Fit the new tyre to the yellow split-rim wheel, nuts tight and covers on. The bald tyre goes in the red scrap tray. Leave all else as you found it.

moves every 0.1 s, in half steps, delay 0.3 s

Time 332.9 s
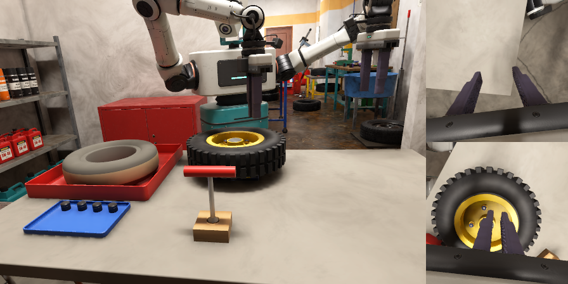C517 R531543453500600500535500406015e457457469 L623532470500600500488500599062e642482536

B490500552
B492500541
L499500497 B495500528
R499500497 B497500514
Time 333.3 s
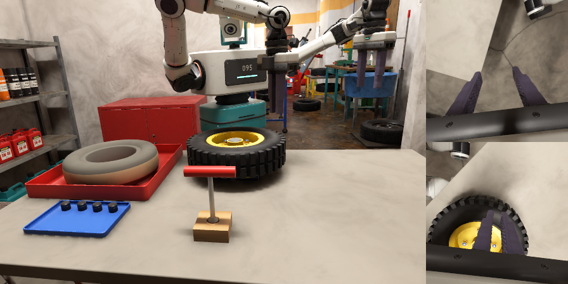C517 R550543464500600500555500416015e477457464 L636532501500600500467500594062e639482574

R499500497 L500500496
hold
hold
hold
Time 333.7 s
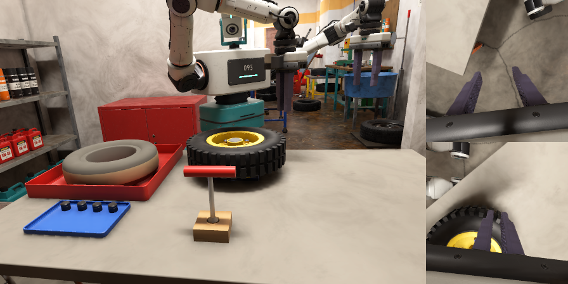C517 R554543468500600500559500420015e481457463 L638532509500600500462500592062e637482582

R500500500
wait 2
R494500489500496500529
R485502472500490500500
R471504449500480500500
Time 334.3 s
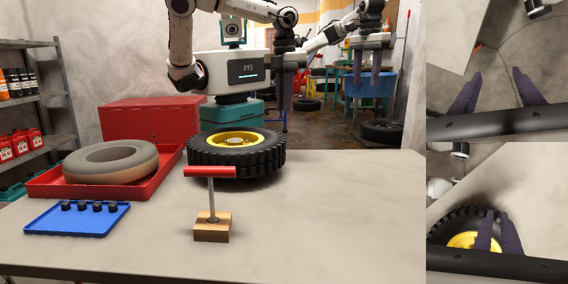C517 R553543467500600500559500419015e481457463 L638532509500600500462500592062e637482582

R460504430500466500500e454542455
R452504416500452500500e446552452
R449504408500442500500
R449504408499434502500
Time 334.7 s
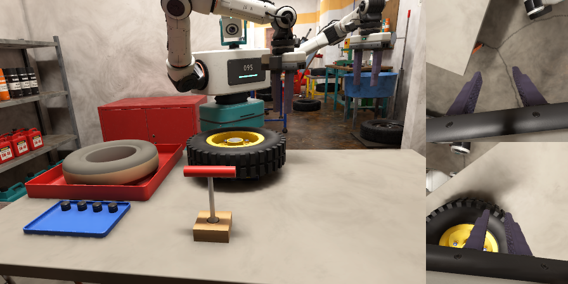C517 R550544461500600500566500425042e477459460 L638532509500600500462500592062e637482582

R450504411497428501500
R452506411497424501500e464536481
R452506411499422502500e471532486
R451504413499420502500e476532486
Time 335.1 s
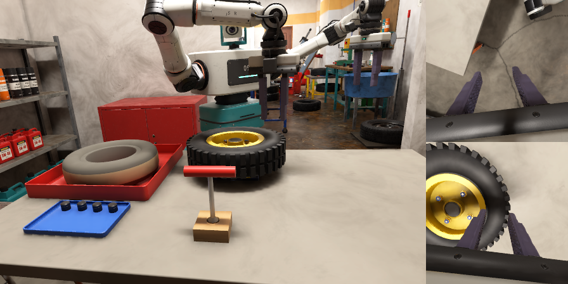C517 R539544441500600501591500460044e465471450 L638532509500600500462500592062e637482582

R451504413500418500500e479530487
R451504413498418499500e487524490
R451504413497420501500
R452504411497422501500
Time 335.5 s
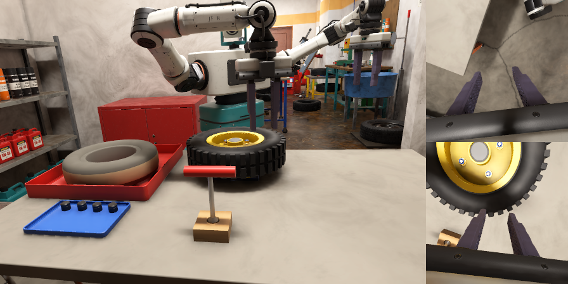C517 R528546422500600501598500518044e457479446 L638532509500600500462500592062e637482582

R453504409497426501500
R449506408497430501500
R449504408498436499500
R454504412497448501500e541512489
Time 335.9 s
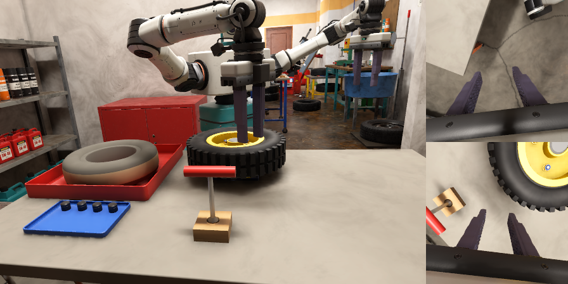C517 R516547399500600501565499576044e456487443 L638532509500600500462500592062e637482582

R461504421497460501500e551510491
R473502444497474501500
R485500463497486501500
R495498481
